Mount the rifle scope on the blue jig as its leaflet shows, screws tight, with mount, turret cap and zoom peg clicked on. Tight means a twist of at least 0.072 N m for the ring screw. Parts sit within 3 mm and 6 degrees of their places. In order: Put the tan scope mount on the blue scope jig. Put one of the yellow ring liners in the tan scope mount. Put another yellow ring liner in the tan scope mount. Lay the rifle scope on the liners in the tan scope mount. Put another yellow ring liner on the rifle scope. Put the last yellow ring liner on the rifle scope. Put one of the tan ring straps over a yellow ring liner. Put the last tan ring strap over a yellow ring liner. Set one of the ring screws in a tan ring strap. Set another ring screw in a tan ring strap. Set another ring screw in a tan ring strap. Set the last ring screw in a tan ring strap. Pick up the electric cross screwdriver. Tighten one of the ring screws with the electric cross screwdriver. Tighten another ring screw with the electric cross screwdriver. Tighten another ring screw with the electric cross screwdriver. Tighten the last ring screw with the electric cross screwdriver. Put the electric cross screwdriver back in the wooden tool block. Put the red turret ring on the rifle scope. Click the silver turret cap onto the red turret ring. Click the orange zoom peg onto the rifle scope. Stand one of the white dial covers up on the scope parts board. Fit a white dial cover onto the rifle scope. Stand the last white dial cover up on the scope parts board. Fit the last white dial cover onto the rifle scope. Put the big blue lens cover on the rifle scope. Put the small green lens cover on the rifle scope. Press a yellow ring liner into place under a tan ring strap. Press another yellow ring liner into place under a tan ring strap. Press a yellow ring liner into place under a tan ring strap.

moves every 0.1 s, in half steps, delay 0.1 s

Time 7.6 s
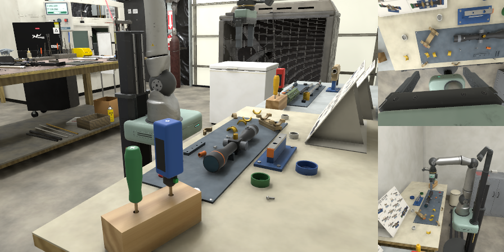C517 R555516547500600500449500414110e469458574

hold
R504510500500502500500
R512524499500508500500
R524546498500516500500
R534572499500524500500
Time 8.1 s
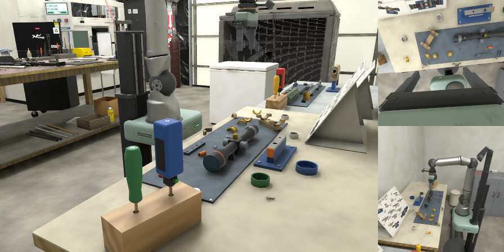C517 R557519547500600500446500416110e470458573

R542590498500530500500
R548600498500532500460
R550604499500534500460
R552604499500536498460
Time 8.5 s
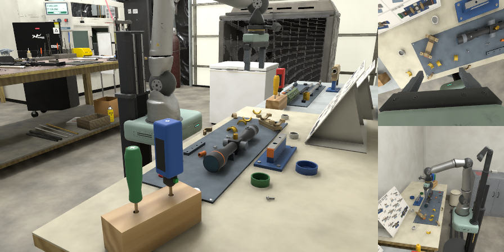C517 R567540546499600500428500430074e481458569

R552604499500534498472
R550604499498534498500
R548600498498534498500
R546592498500532498500
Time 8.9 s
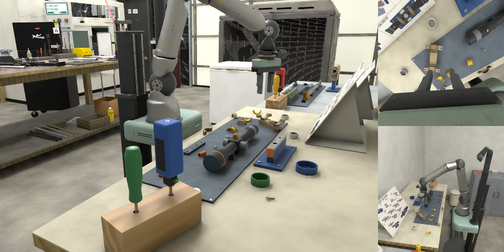C517 R578563546500600500412499452042e498461563

R538574497500524498500
R526550498500516498500
R514528501500510498500
hold
